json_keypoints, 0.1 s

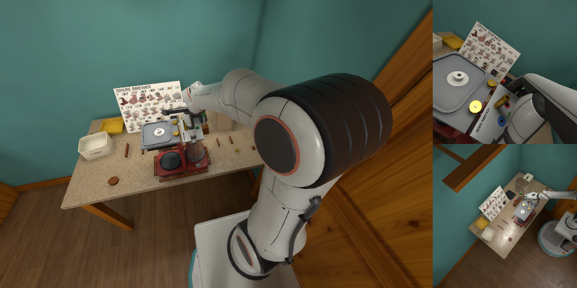R 599 122 261, -2 4 -100, 100 1 -2, 136, tips 22 -20 173, 30 156 173, 6 156 174, -18 155 171, -40 147 146. Base. Camera 16 138 827, 62 -15 -77, -24 -97 0
{"arm": {"points": [601.3, 117.5, 381.1, 521.1, 121.7, 262.6, 677.3, 122.5, 259.8], "thumb": [21.8, -19.6, 172.9], "index": [29.8, 155.7, 173.0], "middle": [6.0, 155.7, 174.5], "ring": [-17.9, 154.8, 170.9], "little": [-39.9, 147.2, 145.7]}, "base": [0.0, 0.0, 0.000]}

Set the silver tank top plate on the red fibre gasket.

{"arm": {"points": [600.9, 117.2, 381.9, 520.6, 121.4, 263.4, 676.9, 122.2, 260.6], "thumb": [16.8, 1.3, 175.8], "index": [29.4, 137.6, 178.3], "middle": [5.6, 144.3, 176.2], "ring": [-16.9, 139.7, 175.1], "little": [-40.4, 147.5, 145.5]}, "base": [0.0, 0.2, 0.000]}
